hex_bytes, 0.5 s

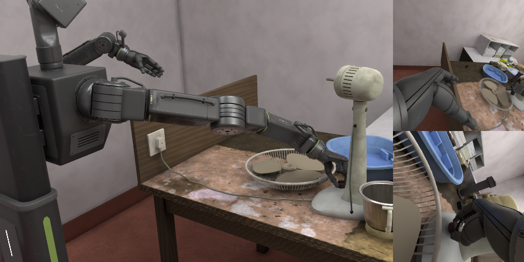R 409 597 1208, 18 91 -37, 98 -17 4, 16, tips 9 23 104, 18 52 106, 4 51 104, -9 36 47, -19 35 42. L -183 271 1568, 56 60 -57, -60 -17 -78, 81, tips 13 10 103, 18 -89 104, 3 -89 105, -11 -90 102, -24 -88 86. Camera 646, -2 31 95, 100 7 0

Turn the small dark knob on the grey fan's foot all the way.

800800800800800800FDC8128017F4800800800800800800800800800800800800800800800800800800000800800800800800800800800800800800800800800800
